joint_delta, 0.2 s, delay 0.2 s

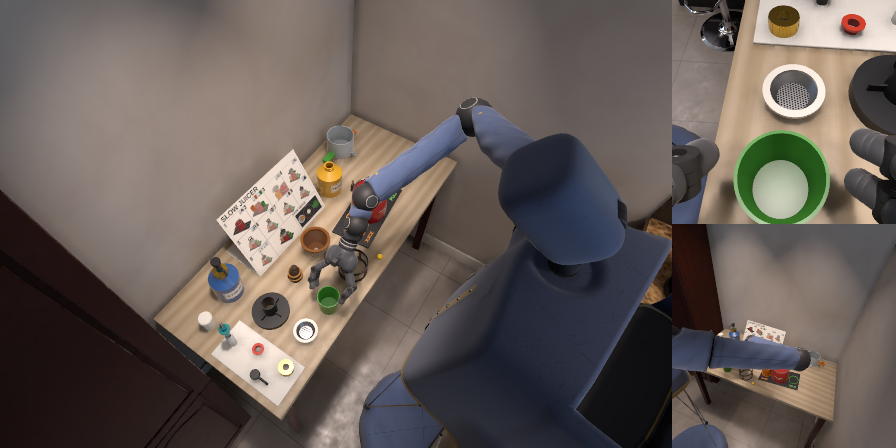R joints 65 41 -103 114 -36 -4 140, 532 36 131, -12 63 -76, 98 18 -1, 90, tips 0 -57 176, 15 55 178, -15 55 178. Torso joints 900. Base. Camera 103 435 1418, 39 -40 -83, -72 -69 0

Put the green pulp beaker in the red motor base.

R480497496480512498475501t500500500i500500500m500500500 B500500500
